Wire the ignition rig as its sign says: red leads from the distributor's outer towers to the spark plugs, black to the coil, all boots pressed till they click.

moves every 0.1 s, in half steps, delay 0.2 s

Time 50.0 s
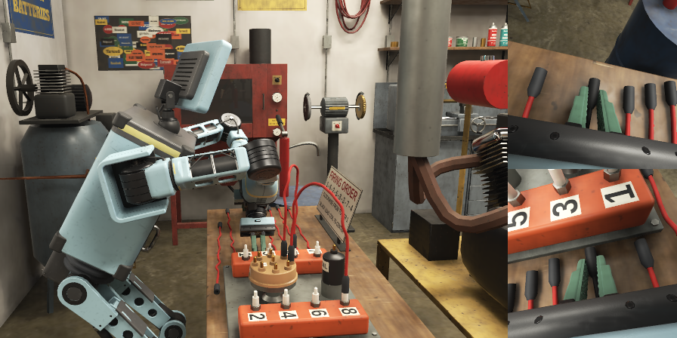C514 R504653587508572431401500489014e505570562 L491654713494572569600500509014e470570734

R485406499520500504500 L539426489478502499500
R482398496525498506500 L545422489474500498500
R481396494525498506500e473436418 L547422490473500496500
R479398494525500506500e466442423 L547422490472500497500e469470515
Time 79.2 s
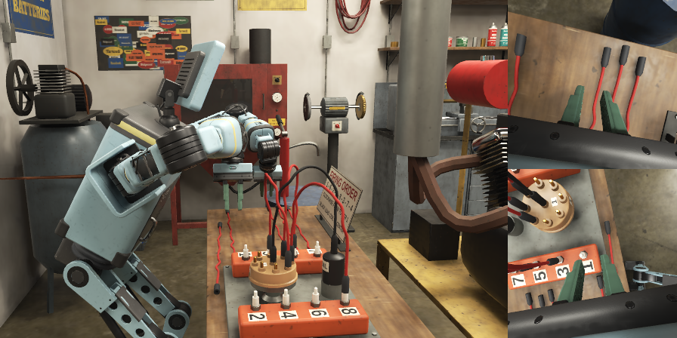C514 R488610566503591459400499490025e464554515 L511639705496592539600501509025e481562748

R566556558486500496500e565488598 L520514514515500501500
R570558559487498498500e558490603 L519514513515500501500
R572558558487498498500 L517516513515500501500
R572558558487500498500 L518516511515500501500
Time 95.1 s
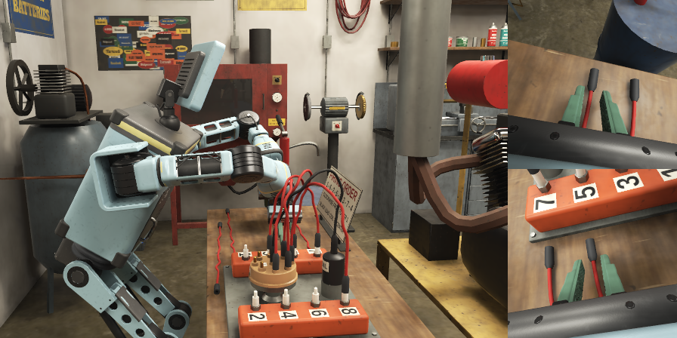C514 R528652598507570429401499490025e494580574 L515652714493571570600500510024e491571735

R502526482 L498526518
R501516491 L499516509
hold
hold
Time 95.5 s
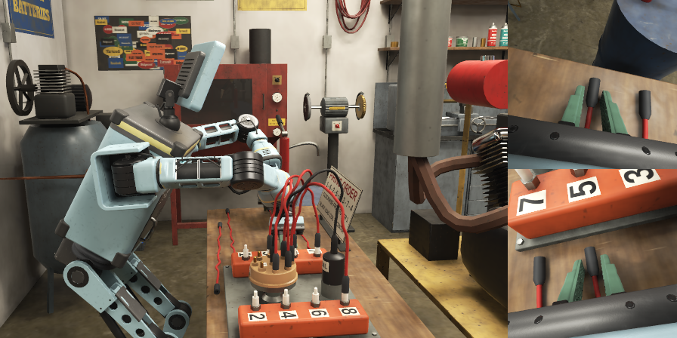C514 R529658593507571430400500490025e495582571 L514658720493571570600500509024e491574737

R501506497500500500475 L499506504500500500476
hold
L501506504
R497506499499500503500
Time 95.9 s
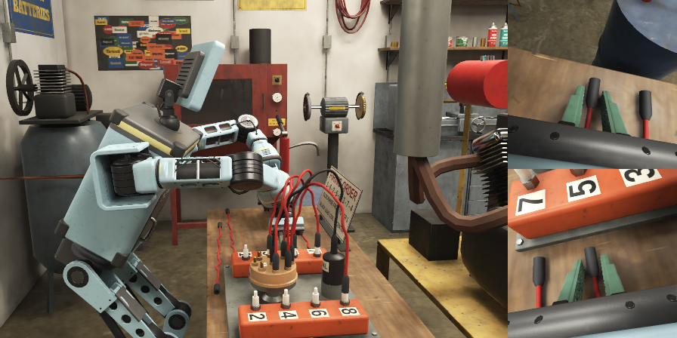C514 R529658593508571430400501490017e495582571 L514658720493571570600500509015e491574737

R497504499 L503504501
R498498501 L503498501
R496486499503500501500 L501486496498500501500
R491468499504500501500e499468484 L496472487496500499500e497476503
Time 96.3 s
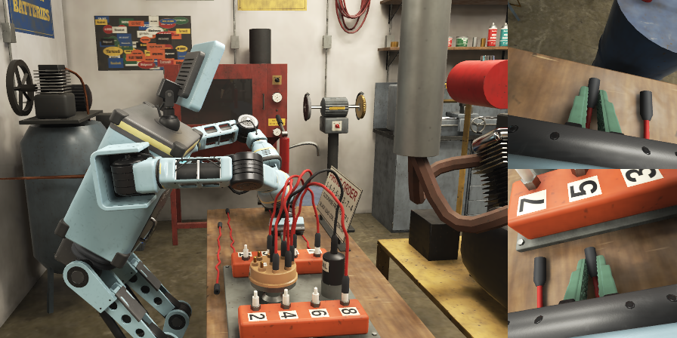C514 R529658593507571430400500490014e495582571 L514658720493571570600500509014e491574738

R484452491509500501500 L490460476491500497500e489466506
R475440481516502503500 L482452464484500497500
R464434470524502502500 L474450454478498497500
R459430459528500503500e469438394 L467452446471496495500
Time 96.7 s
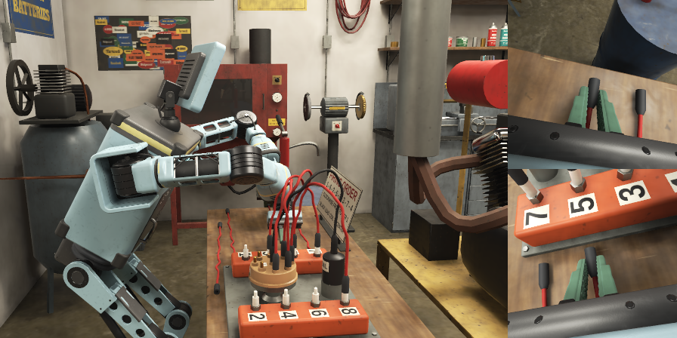C514 R525649591506576435400500490014e494574563 L512651716494576565600500509014e488568739

R452430453531500504500 L461456441468496494500
R451430453534502506500 L461454441468498494500
R450430451534502506500 L461454441466498494500
R451430449534500506500 L461454441466496494500
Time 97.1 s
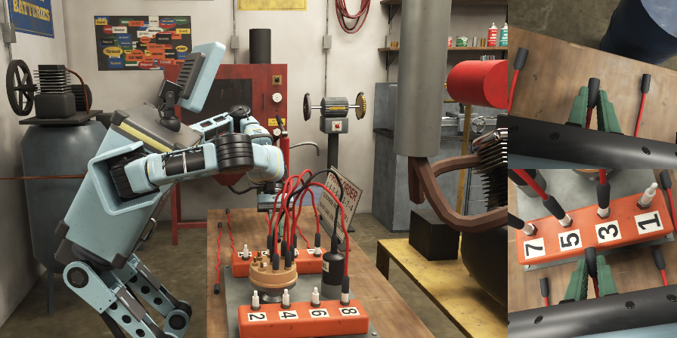C514 R515633581505589454400501490014e484563538 L504640703497589546599498512014e483563746

R452430451533500504500 L461456441466496494500
R450430451533500504500e414490402 L461456439466496494500e475484521
R452434453532500506500e414496415 L462458443468498494500e477482518
R459442459529500505500e419502430 L466462450471498495500
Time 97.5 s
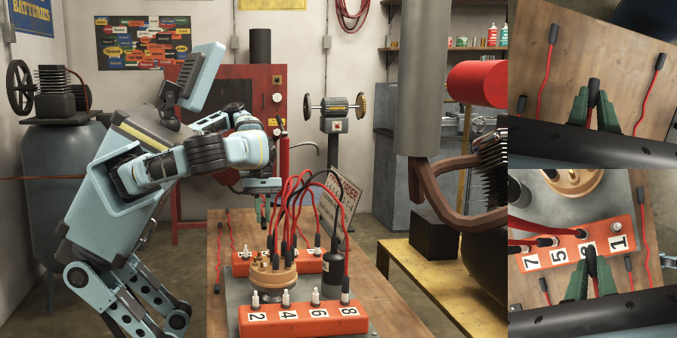C514 R504618571503597478400501490014e467560515 L495631690500597523599497515014e477560751

R468454467522500503500e436512448 L474470460476498498500
R478466478516500503500e458510468 L482480472485498499500
R487480487509502503500 L490488484491500499500
R496492493 L497494492496500499500
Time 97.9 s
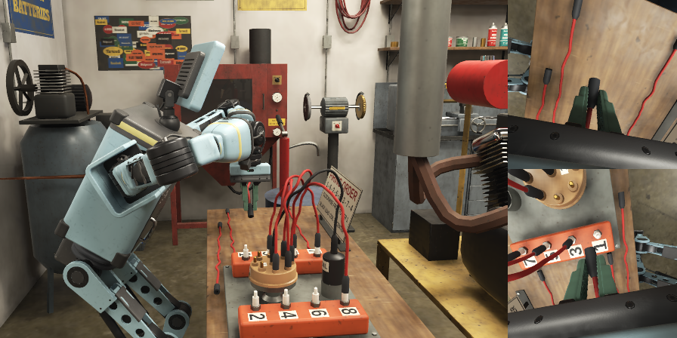C514 R497607563501600496400501490014e452561503 L489624681502600505598497517014e473558754

R499498498500500500500
hold
hold
hold
B500499500
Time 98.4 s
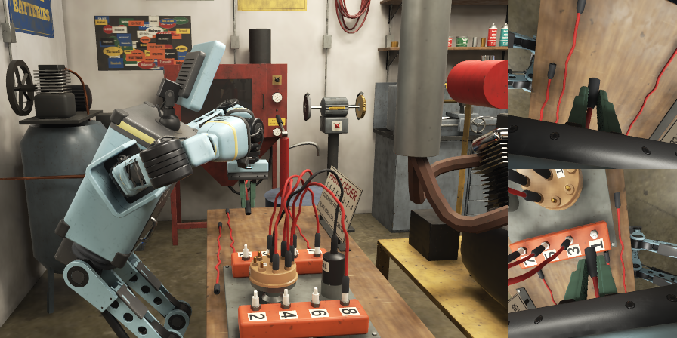C514 R496606562500600497400500490014e451561502 L489623680503600504598497517014e473557754

B500496500
B500490500
B500484500
B500478500
B499474500
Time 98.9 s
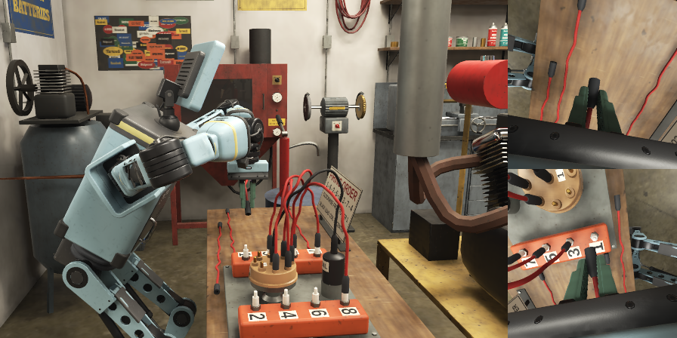C514 R496606559500600497400500490014e451561498 L488623677503600503598497517014e473557750

B499470501
B499468501
B500465500
B500465500
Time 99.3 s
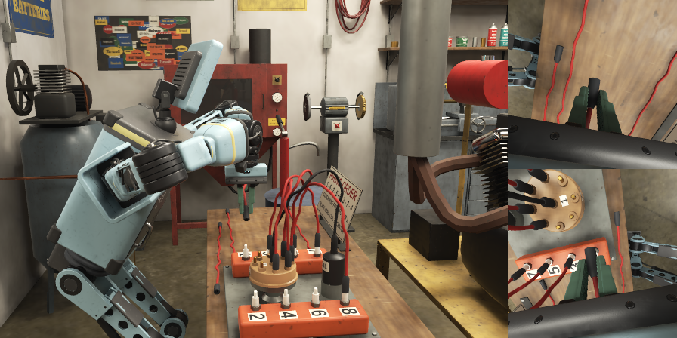C514 R495606546501600497400500490014e450561486 L487623664503600504598497518014e472557738

B499465500
B499466500
R498500501 B500468500
B500471501
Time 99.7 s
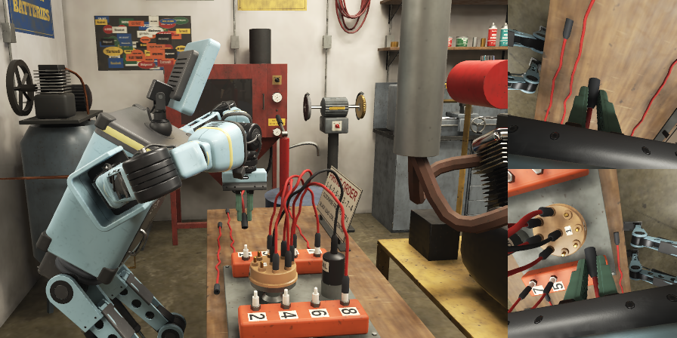C514 R494606531500600497400500490014e449561471 L486623649503600504598497517014e471557722

B499475501
B499480500
B500485500
B500491500
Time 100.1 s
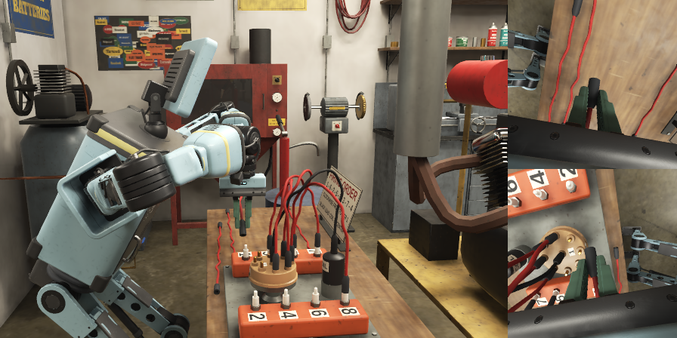C514 R493606519500600497400500490014e448561459 L485623637503600504598497518014e470557711

hold
hold
hold
hold
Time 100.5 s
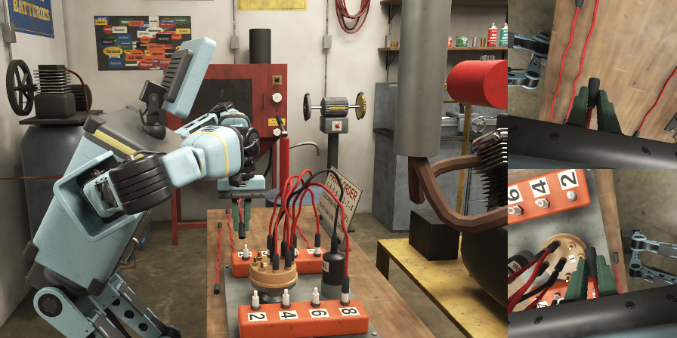C514 R493606517500600497400500490014e448561457 L485623635503600504598497518014e470557709

hold
R503502497503500501500 L502498487497500499500
R504502494506500500500 L503496472494500500500
R509506489511500501500 L506494447489498499500
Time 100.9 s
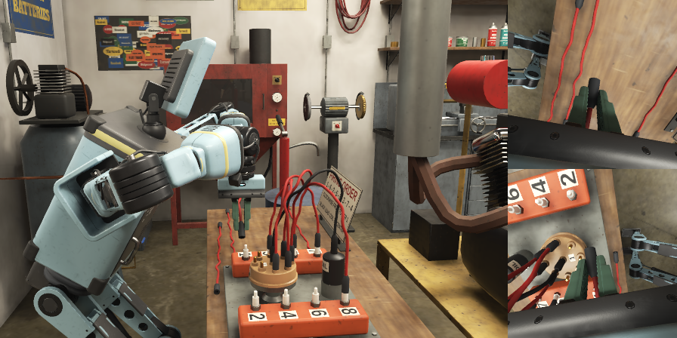C514 R493606517500600498400500490014e448562457 L485623635503600503598497518014e470557708

R513508483515500501500 L507492426486498496500
R516510478518500502500 L509490408482498496500e537484446
R517512475522500501500 L511488395478498497500e538484439
R517512475522500503500 L510488393477498495500e538490437
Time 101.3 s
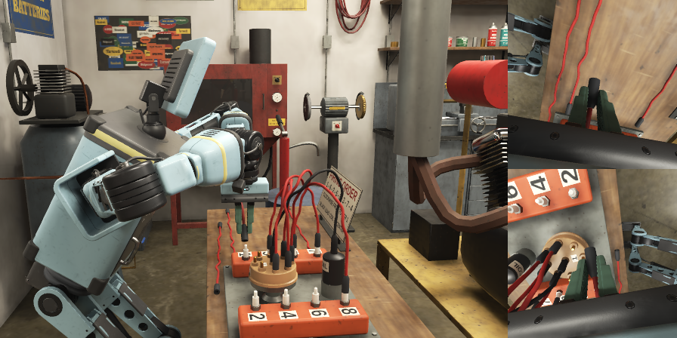C514 R496608514499600508400500490014e444566454 L487621619505600493598497519014e477555699

R519512475522500503500 L512488391477500495500e537496435
R519512475522500501500 L512488391477500495500e535498433
R519512475522500501500 L512486391477498495500e532500432
R519510475522500503500 L512486391477498495500e528500432
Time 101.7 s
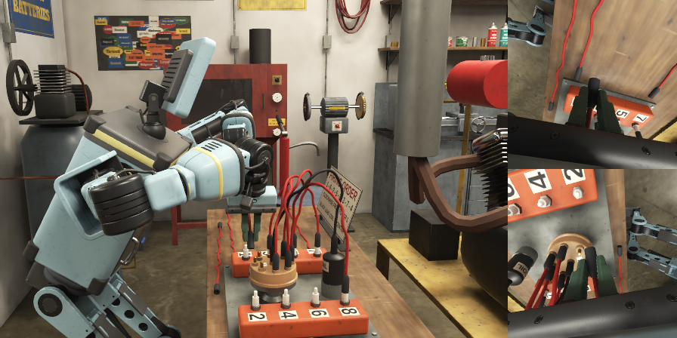C514 R500611508498597524400500490014e439571450 L489619596508597477598497521014e485553685

R521512476522500503500 L512488391475498496500e524504428
R519512475522502501500 L512490391477498495500e523506429
R520512477522502501500 L514488392477498495500e520510428
R521514476522500503500 L517490393477498495500e517512431
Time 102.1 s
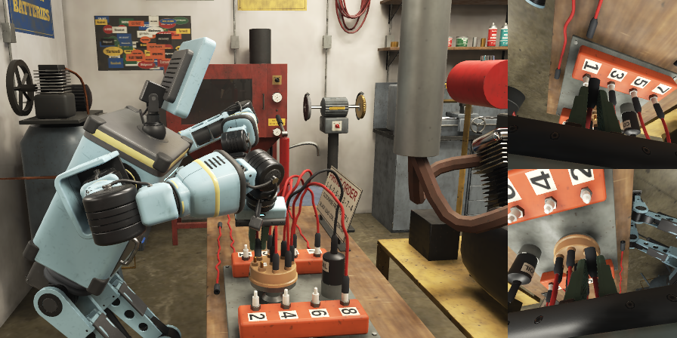C514 R504613502497591540400500490014e437575449 L491616572511592462597497523014e490554669

R524516477520500504500 L521496394478498497500e514514430
R529516480520500502500 L526500394480498496500
R532518481520500502500 L529502397479496494500
R532520481522500501500 L532504394477496495500
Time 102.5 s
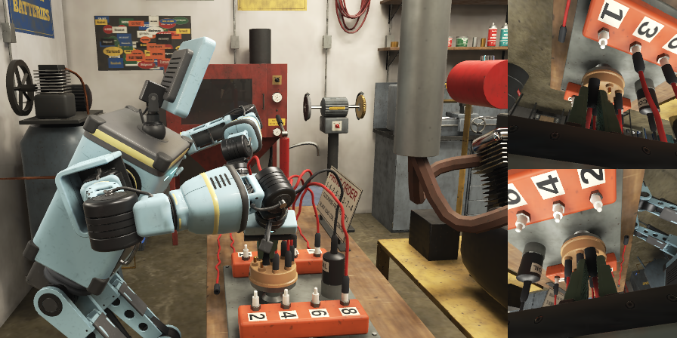C514 R509617497495584554400500490014e438577449 L495615548514584448597499524014e493557653

R532520481520500502500 L533506398480498496500e504532429
R528518482517500501500 L531506409482498496500e499526433
R525514485515500501500 L525504424484498495500
R518510490511500501500 L519502445488498496500
